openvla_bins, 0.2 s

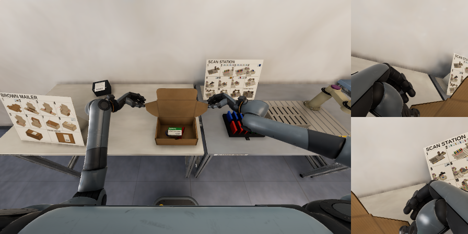R 195 -75 655, -84 24 49, 14 -77 62, 21, tips 17 28 124, 25 66 125, 6 65 125, -14 66 121. L -184 -79 653, 84 24 48, 13 77 -62, 21, tips 17 -29 124, 25 -67 124, 6 -65 125, -14 -66 121. Base. Head 0 51. Camera 672, 0 -63 -78

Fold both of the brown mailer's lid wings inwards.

117 131 134 128 128 128 34 128 130 128 128 126 128 128 126 128 128 126 128 139 131 134 128 128 128 32 128 126 128 128 130 128 128 130 128 128 130 128 128 128 128 128 128
